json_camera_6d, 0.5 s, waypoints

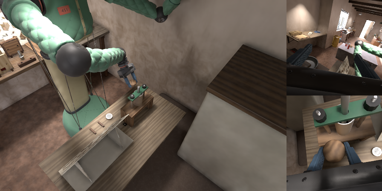R -70 -81 1196, 38 82 43, -63 57 -53, 50. L 279 -630 858, -22 78 -59, -97 -20 10, 110. Camera 1084, 6 -65 -76
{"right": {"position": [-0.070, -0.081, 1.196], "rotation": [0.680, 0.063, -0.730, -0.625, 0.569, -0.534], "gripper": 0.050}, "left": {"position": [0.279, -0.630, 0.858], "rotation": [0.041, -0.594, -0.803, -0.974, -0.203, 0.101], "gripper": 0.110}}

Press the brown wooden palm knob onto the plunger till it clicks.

{"right": {"position": [-0.069, -0.101, 1.072], "rotation": [0.803, -0.090, -0.589, -0.375, 0.692, -0.617], "gripper": 0.040}, "left": {"position": [0.278, -0.631, 0.858], "rotation": [0.042, -0.594, -0.803, -0.974, -0.204, 0.101], "gripper": 0.110}}
